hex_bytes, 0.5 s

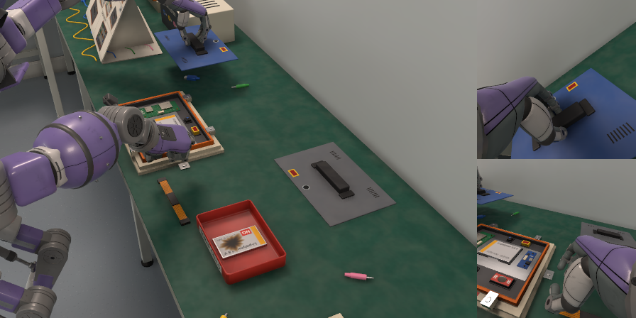R -167 708 945, -17 90 39, 92 0 40, 16, tips 17 25 107, 17 69 108, 6 44 74, -10 40 66. L -134 650 1406, 0 100 0, -92 0 -38, 21, tips 15 -27 124, 21 -63 126, 4 -63 125, -12 -63 121. Base. Camera 768, -1 61 80, 100 2 0

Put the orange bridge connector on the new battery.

4496F3838800800800D43800800800800800800800800800800800800800800800800800800EF9800800800800800800800800800800800800800800800
